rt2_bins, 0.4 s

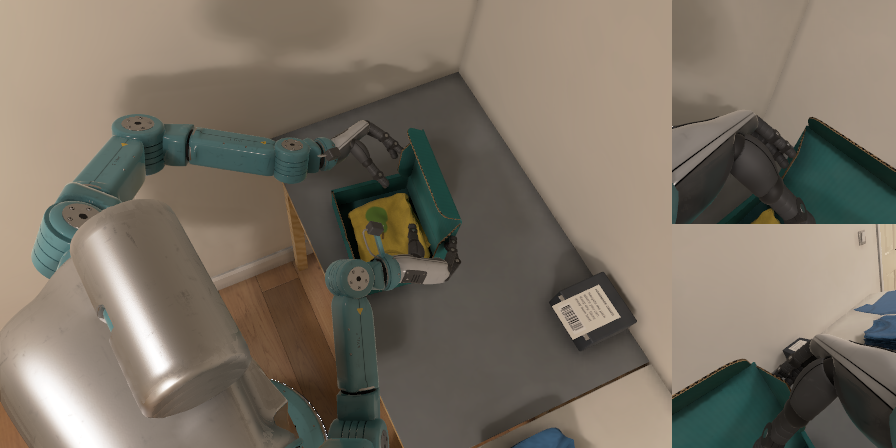R 559 -75 208, 87 24 -43, 26 -97 0, 61, tips 8 -21 119, 23 57 127, 4 54 125. L 625 129 210, 49 -76 -43, -84 -55 0, 60, tips 9 20 119, 22 -58 127, 4 -52 126. Base. Camera 89 -273 1254, 30 32 -90, 73 -68 0

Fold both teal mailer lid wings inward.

0 126 124 129 126 130 138 91 128 128 128 128 128 128 128 128 128 133 140 128 131 129 117 93 128 128 128 128 129 128 128 128 128 128 128 128
